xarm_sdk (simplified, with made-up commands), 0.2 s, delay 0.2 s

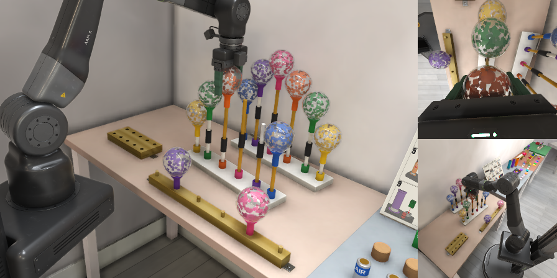R 535 -281 294, 0 0 -100, 96 -27 0, 81. Base. Camera -518 -669 661, 83 35 -43, 41 -91 4
arm.set_servo_cartesian([535.4, -280.5, 294.0, 179.9, -0.3, 74.5])
arm.set_gripper_position(628)
base.move(0.0, 0.0, 0.0)

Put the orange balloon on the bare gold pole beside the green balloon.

arm.set_servo_cartesian([535.5, -280.4, 282.8, 179.9, -0.3, 74.5])
arm.set_gripper_position(602)
base.move(-0.1, 0.0, 0.0)
